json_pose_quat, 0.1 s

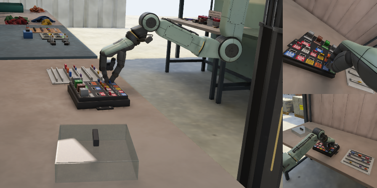R 556 111 911, 9 5 -100, 98 17 9, 0, tips 19 50 148, 22 68 150, 8 52 84, -14 49 75. Base. Camera 464 1461 1269, -2 -96 -29, -100 1 6
{"arm": {"position": [0.556, 0.111, 0.911], "rotation": [0.019, 0.644, 0.764, 0.046], "gripper": 0.000, "thumb": [0.019, 0.050, 0.148], "index": [0.022, 0.068, 0.150], "middle": [0.008, 0.052, 0.084], "ring": [-0.014, 0.049, 0.075]}, "base": [0.000, 0.000, 0.000]}

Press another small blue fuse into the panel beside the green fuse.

{"arm": {"position": [0.555, 0.111, 0.903], "rotation": [0.018, 0.644, 0.764, 0.045], "thumb": [0.023, 0.079, 0.135], "index": [0.027, 0.040, 0.138], "middle": [0.008, 0.053, 0.081], "ring": [-0.014, 0.050, 0.072]}}
